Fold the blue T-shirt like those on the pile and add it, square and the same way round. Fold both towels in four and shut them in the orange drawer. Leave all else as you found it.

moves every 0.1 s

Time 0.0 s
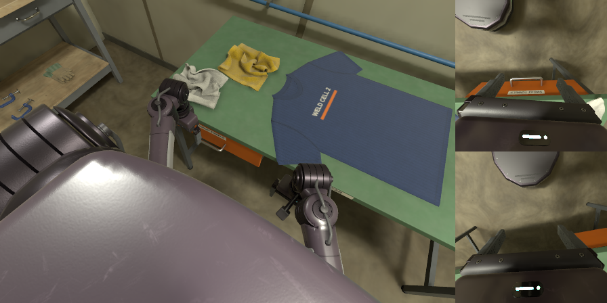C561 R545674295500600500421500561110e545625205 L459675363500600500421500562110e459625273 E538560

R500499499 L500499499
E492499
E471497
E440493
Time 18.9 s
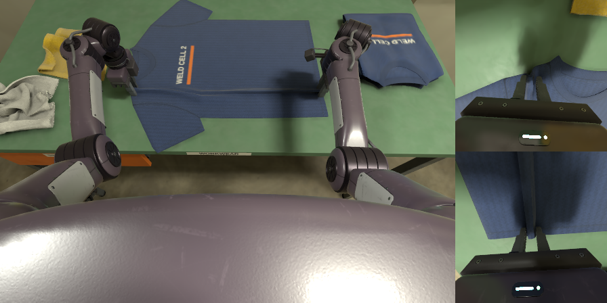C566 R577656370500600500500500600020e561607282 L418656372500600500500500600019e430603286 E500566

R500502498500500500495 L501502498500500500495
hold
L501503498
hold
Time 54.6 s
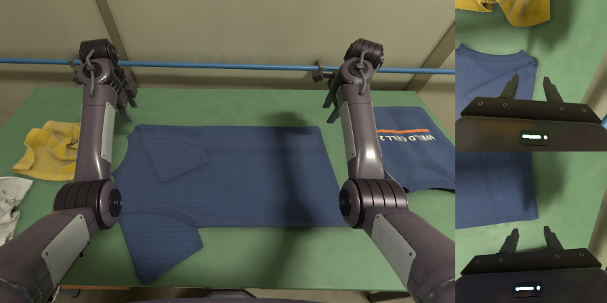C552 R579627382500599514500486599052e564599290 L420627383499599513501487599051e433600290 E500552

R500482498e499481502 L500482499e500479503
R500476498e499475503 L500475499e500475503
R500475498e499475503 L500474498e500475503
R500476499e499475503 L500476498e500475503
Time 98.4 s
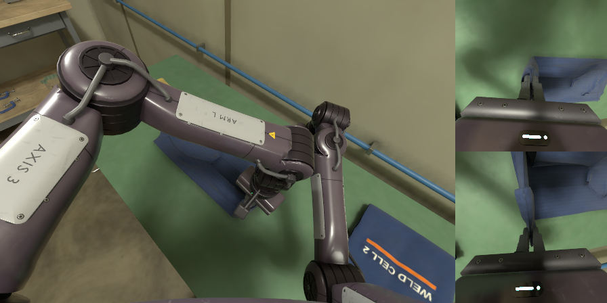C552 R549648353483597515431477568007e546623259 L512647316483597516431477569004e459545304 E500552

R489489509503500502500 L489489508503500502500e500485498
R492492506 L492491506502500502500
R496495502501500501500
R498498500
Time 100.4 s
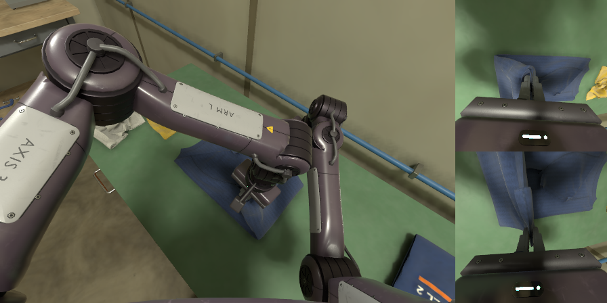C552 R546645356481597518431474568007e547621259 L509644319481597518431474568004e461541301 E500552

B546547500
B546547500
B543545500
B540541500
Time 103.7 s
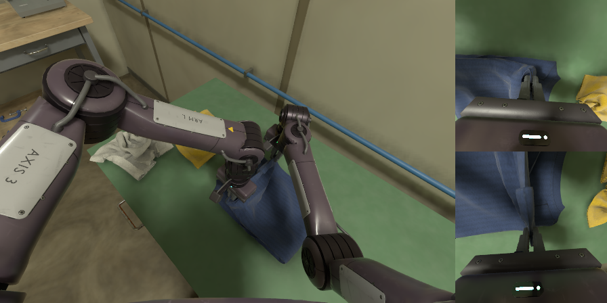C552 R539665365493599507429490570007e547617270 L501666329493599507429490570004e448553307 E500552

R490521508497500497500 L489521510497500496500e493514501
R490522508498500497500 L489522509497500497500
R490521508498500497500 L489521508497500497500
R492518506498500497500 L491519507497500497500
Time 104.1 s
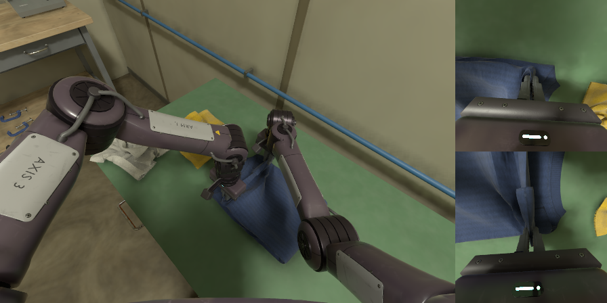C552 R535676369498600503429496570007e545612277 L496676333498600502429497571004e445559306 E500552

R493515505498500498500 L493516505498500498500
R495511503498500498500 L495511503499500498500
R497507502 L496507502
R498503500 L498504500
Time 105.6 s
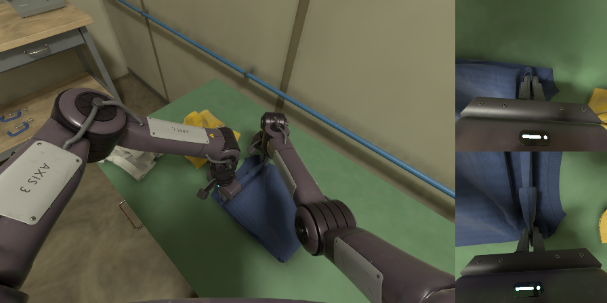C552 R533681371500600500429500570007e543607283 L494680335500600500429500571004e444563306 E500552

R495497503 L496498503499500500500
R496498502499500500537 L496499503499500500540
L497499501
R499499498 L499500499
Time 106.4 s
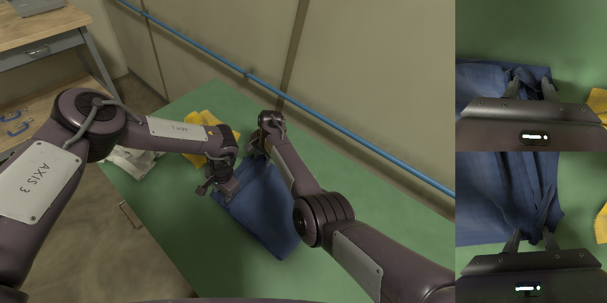C552 R531680373500600499429500570044e542604285 L493680337500600499429501571044e444563306 E500552

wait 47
L500499498
hold
hold
hold
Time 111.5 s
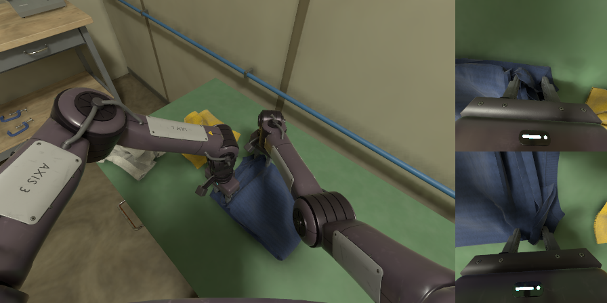C552 R531680373500600499429500570044e542604285 L493680336500600499429501571044e444563306 E500552

B503503500
B510510500
B519518500
R497499501500500499500 L497501502500500499500 B521521500
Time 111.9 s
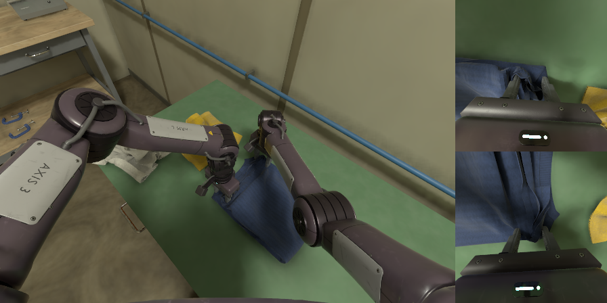C552 R530680374499600500429500570044e540604287 L492680338499600499429500571044e442563308 E500552

B516516500
hold
hold
R507496492
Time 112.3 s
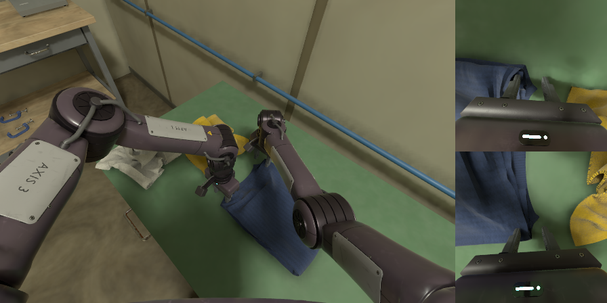C553 R532680372501600499429501570044e544605282 L494680335501600499429501571044e445563304 E500552

hold
hold
hold
hold
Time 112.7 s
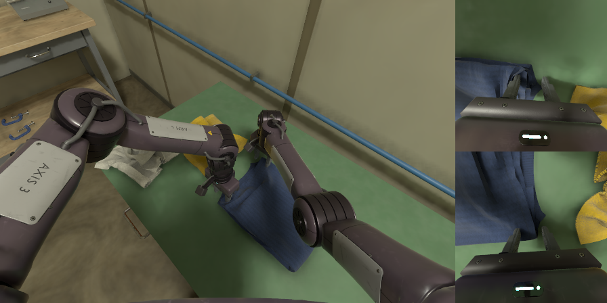C552 R531680373500600499429501570044e542604286 L493680337500600499429501571044e443563306 E500552

L499499498
hold
hold
R500498498
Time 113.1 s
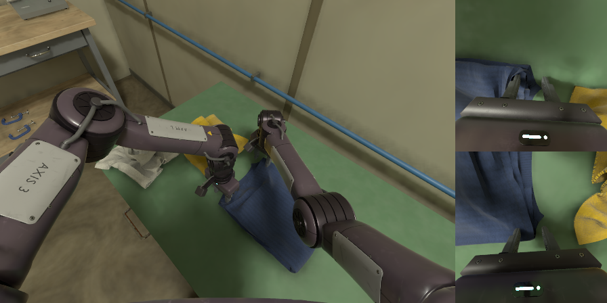C552 R531680373500600500429500570044e542604285 L493680337500600499429501571044e443563306 E500552

hold
R499498499 L499499500
R500495498 L498495500
R500490498501500501500 L497491501502500501500
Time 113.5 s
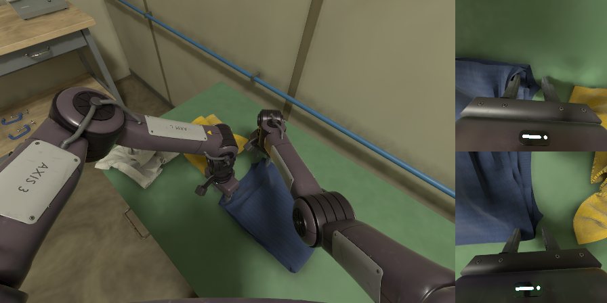C552 R531679373500600500429500570044e542604285 L493679337500600499429501571044e443563306 E500552

R500487497502500502500 L497487501503500502500
R500485497502500502509 L498484500502500502509
R501484497 L500483499
R503484496500500499521 L502485497500500500521
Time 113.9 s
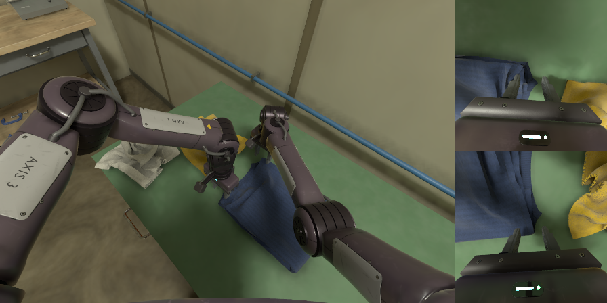C552 R531673373498600502429497570044e543608282 L492673337498600502429497571044e441558307 E500552

R504485494499500499500 L504486494499500499500
R504488492499500499525 L506488492498500498515
R504492493499500499500 L507491493
R503494495 L504495494
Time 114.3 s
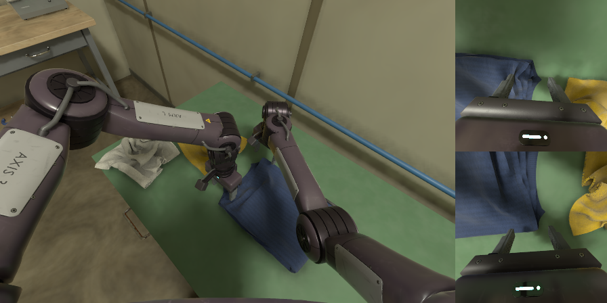C552 R533669370499600501429499570070e544610280 L495668335500600500429500571070e440556307 E500552

L502498496
hold
hold
R500499498
hold
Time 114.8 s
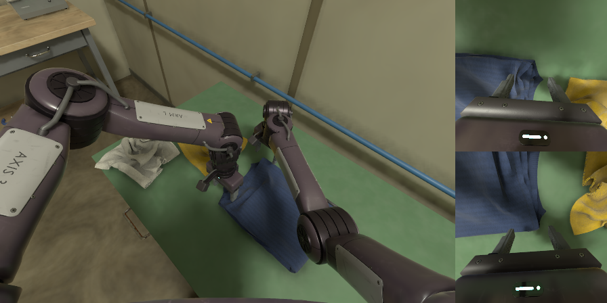C552 R533668370499600500429499570070e545610279 L495668334500600500429500571070e440556307 E500552

hold
R501504499 L500504498
R501509499 L500509497
R501515499500500499500 L501515496
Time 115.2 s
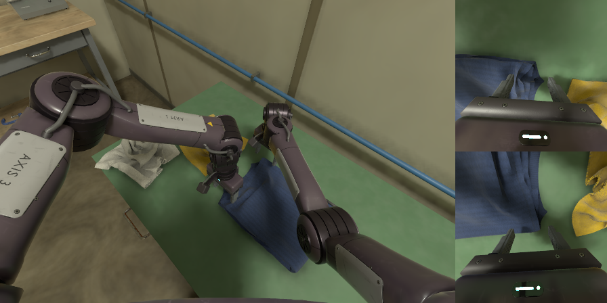C552 R533671370500600500429500570070e544610280 L495671334500600500429500571070e441557307 E500552

R501519499 L501519495e509511499
R502520499 L502521494
R502519499 L502519495
R501515498500500500500 L501516494
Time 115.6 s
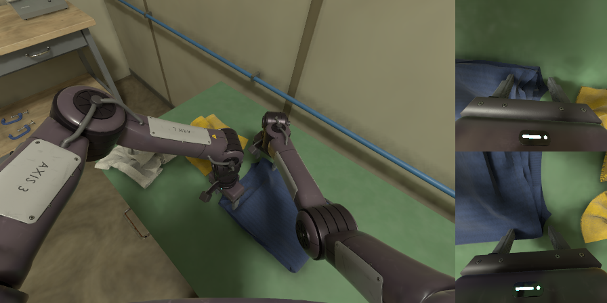C552 R534680370500600500429500570070e544609281 L496680332500600500429500571070e444562306 E500552

R500510498 L500511496
R500505498 L500505498
hold
hold
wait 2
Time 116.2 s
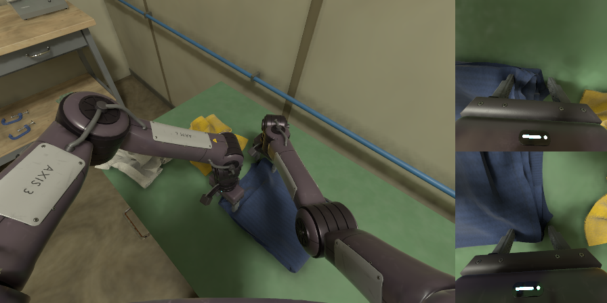C552 R534682370500600500429500570070e544608282 L496682331500600500429500571070e445565306 E500552

R500501498 L500501499
R500502498
L500501498
R500501498 L499501498
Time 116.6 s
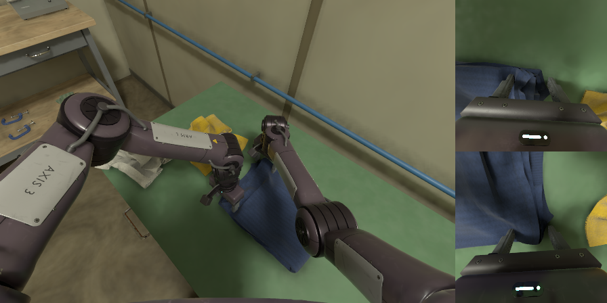C552 R534683370501600500429501570070e544608282 L496683331500600500429500571070e445565306 E500552

L499502499
R500501499
L500501499
R500502498 L500502499500500500500
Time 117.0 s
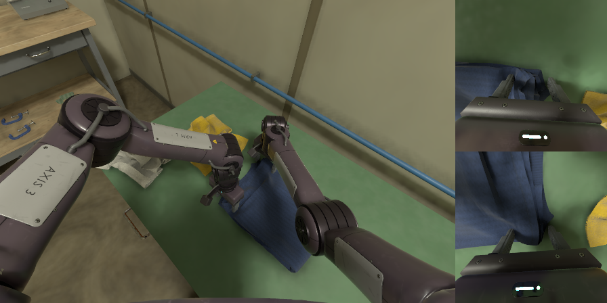C552 R534684370501600500429501571070e544607283 L496683332500600500429500571070e445566306 E500552

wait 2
R500502498 L499502499
hold
R500502498
R500503498500500500486 L500502499500500501486
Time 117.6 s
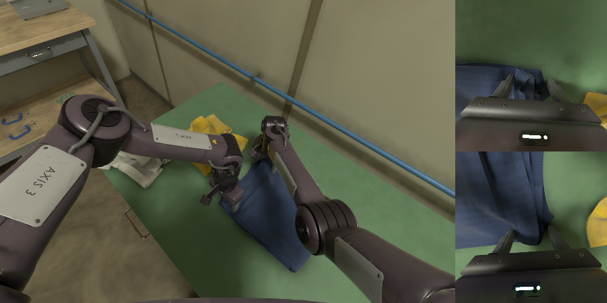C552 R534684370501600500429501571070e544607283 L497684332501600500429501571070e445566306 E500552

hold
R500502498
hold
hold
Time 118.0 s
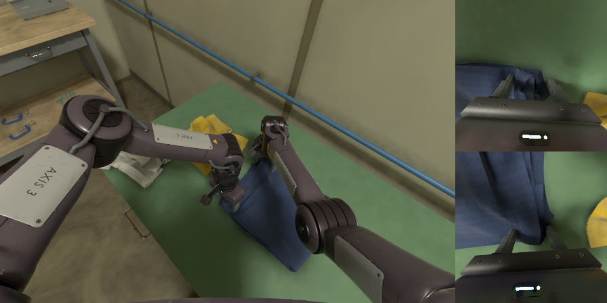C552 R534684370501600499429502571062e544607284 L497684332500600499429501571070e445566306 E500552

hold
R500502498501500501497 L499502499
R499503499501500501490 L498502500501500501497
R499503499 L498502500501500501490
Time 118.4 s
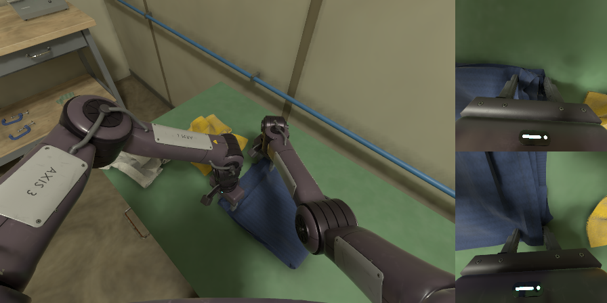C552 R534684371501600500429501571047e543607284 L497684332501600500429501571048e445566306 E500552

R499503499500500500509
R500503498 L497503500500499501509
hold
R500503498501500501500 L497503500501500501500
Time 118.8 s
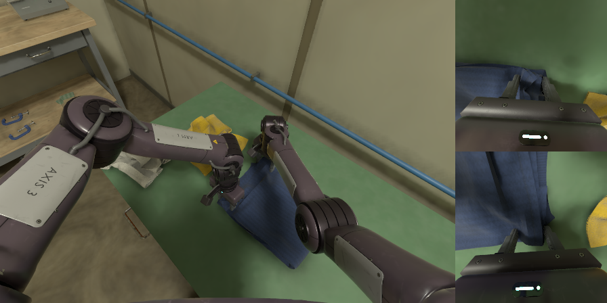C552 R534684371501600499429501571056e543607284 L497684332501600499429501570053e445566306 E500552

R500503498
R500503497500500500490 L499502498500500500490
R500503497500500500490 L499502499500500501490
R500503498500500501490 L499503499501500501490
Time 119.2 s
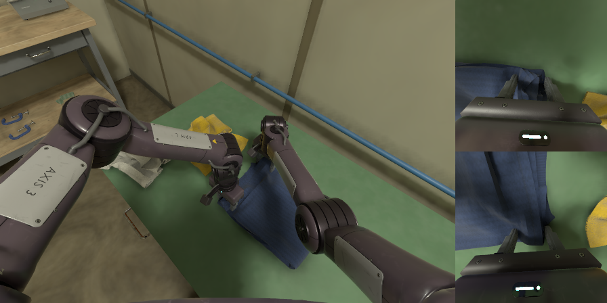C552 R534684371501600499429501571053e544607283 L497684332501600499429501570056e445566306 E500552

hold
R500504498501500501493
L498503500500500501495
R500503498
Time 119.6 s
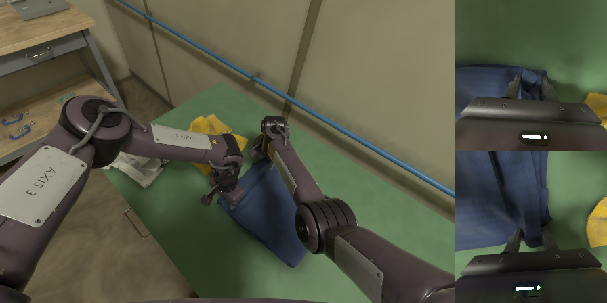C552 R534684371501600500429501571041e543607284 L497684332501600499429501570042e445566306 E500552

hold
R500504498500500500490 L497502500501500501490
R500503498500500500490 L497503500501500501490
R500503499500500500495 L497503500501500502495
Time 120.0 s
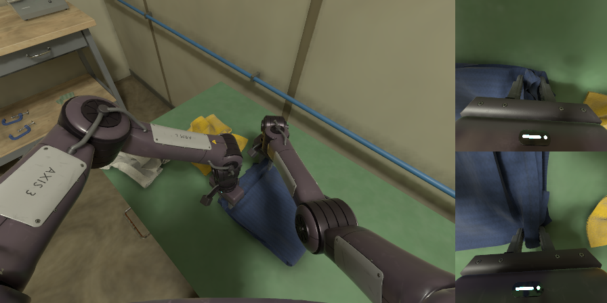C552 R534684371501600499429501571032e543607284 L497684332501600500429501570032e444566306 E500552

hold
L498503500500500501500
R499503498
L497503500
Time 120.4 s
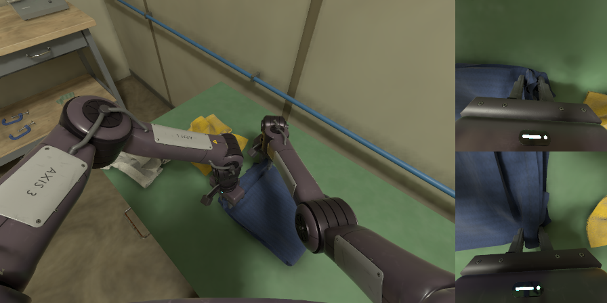C552 R534684371501600499429501571028e543606284 L497684332501600499429501571028e445566306 E500552

hold
R500503498501500501490 L497503500501500501490
R500503498501500501490 L497503500501500501490
R500503498500500500493 L497503500500500501493
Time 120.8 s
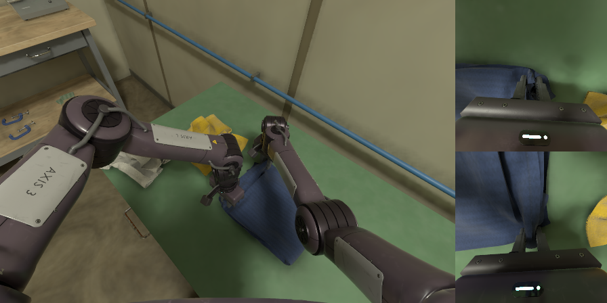C552 R534684371500600500429500571019e543607283 L497684332501600500429501571019e445566306 E500552

hold
hold
R500504498500500500504 L498503500501499501504
R500504498500500500490
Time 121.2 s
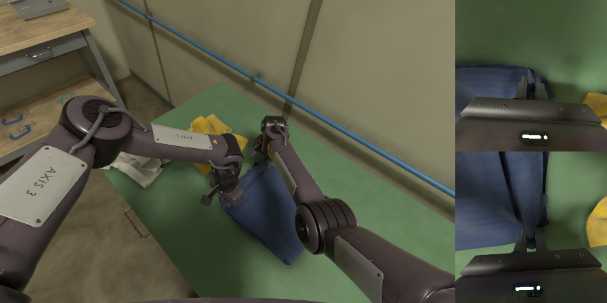C552 R534684371501600500429501571014e544607284 L497684332501600500429500570013e445566306 E500552

R500503498500500500493
R500500499500500500497 L500500500500500500500
hold
hold
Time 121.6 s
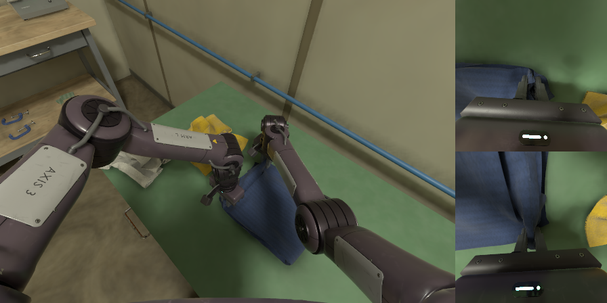C552 R534683371501600500429501571013e544607283 L497683332501600500429501570014e445566306 E500552

hold
hold
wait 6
R501503498 L500502499
hold
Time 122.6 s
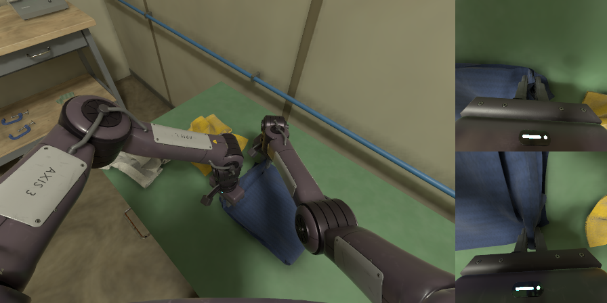C552 R534684371501600500429501571013e544607283 L497683332501600500429501570014e445566306 E500552

R500503498 L500502499
hold
R501503498500500500493 L500503499500500500490
R501503498500500500493
R501503498500500500493
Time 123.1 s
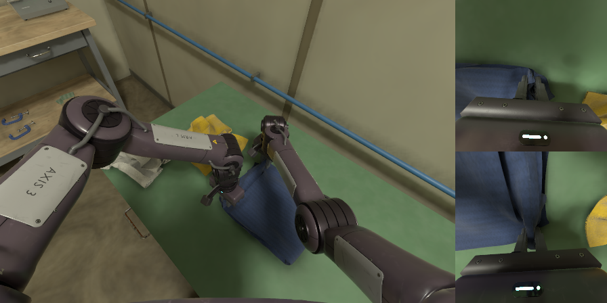C552 R534684371501600500429501571013e544607284 L497684332501600500429501570014e445566306 E500552

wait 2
R501503498500500500495
R500503498500500500495
hold
L499502499
R501503498
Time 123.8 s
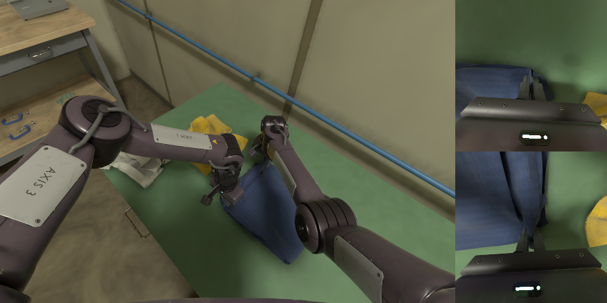C552 R534684371501600500429501571009e543607284 L497683332501600500429501570007e445566306 E500552

hold
L500503499
hold
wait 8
R501499497 L500498498
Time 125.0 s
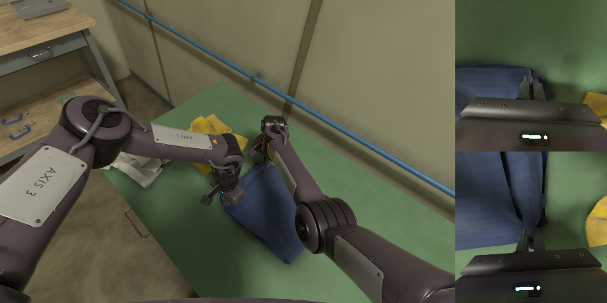C552 R534683371501600500429501570009e544607284 L497683332501600500429501570007e445566306 E500552

R502494496 L501494497
R503488496 L502488496
R504482495 L503482496
R504479494 L502479495500500501500
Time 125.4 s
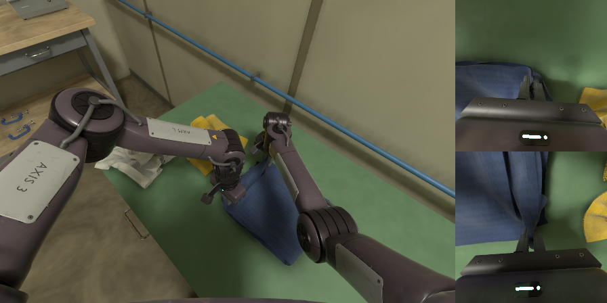C552 R535678369501600500429501570009e544610280 L498677330501600500429500570006e443563306 E500552

R503479495500500501500 L502480495
R502484496 L502484496
R502489498 L502489498
R501494498 L500494499
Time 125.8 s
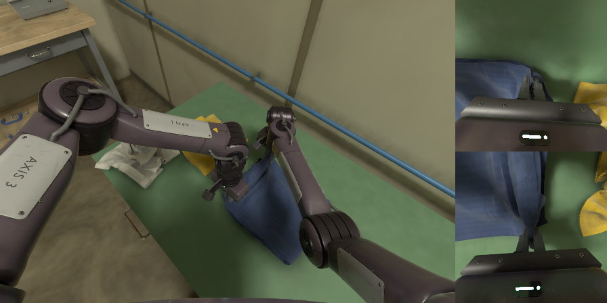C552 R536672368500600500429500570009e546611278 L499672330500600500429500570006e442559307 E500552

hold
hold
L500500498
hold
R500499499
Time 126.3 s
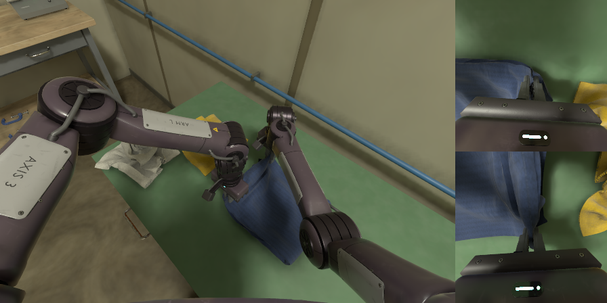C552 R536672368500600500429500570009e546611278 L499671329500600500429500570006e442559307 E500552

R500499500
hold
hold
hold
R500499499
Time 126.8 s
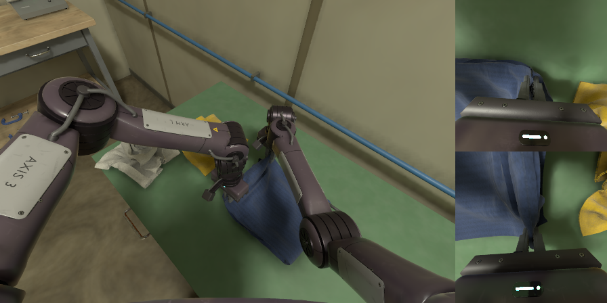C552 R536672368500600500429500570009e546611278 L499671329500600500429500570006e442559307 E500552

R500498499 L499497499e503496500
R499492499e499489504 L499492499e504491500
R499484499e499483504 L500485499e503486500
R500478499e500479504 L500478499e502482500
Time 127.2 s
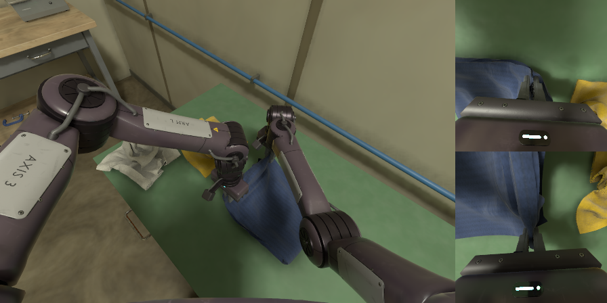C552 R536671368500600500429500570009e546612278 L499671329500600500429500570006e442559306 E500552

R500473498e500477503 L499473499e500478500
R500474498e499476503 L499475498e500479500
R500478498e499476504 L499479498e502481500
R500479499e499476504 L499480499e502482500
